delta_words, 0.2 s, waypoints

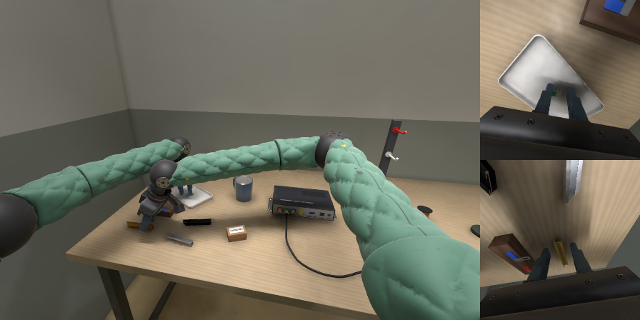R -310 463 567, -43 90 7, -15 0 -99, 40. L -229 465 767, 2 100 8, -99 0 16, 28. Camera 1292, 0 38 92, 100 0 0

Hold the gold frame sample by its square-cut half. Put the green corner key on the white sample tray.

R right 1 up 32 L up 22
